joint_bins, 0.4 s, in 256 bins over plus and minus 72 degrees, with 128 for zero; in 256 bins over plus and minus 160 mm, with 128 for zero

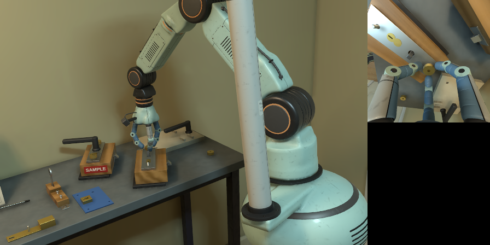R joints -6 30 101 -1 41 35, 494 58 85, 1 0 -100, 88 -47 0, 31, tips 0 -24 147, 20 12 147, -20 12 147. Torso joints 294. Base. Camera -555 888 654, 68 -65 -35, -71 -70 -6

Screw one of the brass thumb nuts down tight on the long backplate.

128 128 128 128 129 43 55 128 128 128 128 128 128 128 128 128 128 128 128 128
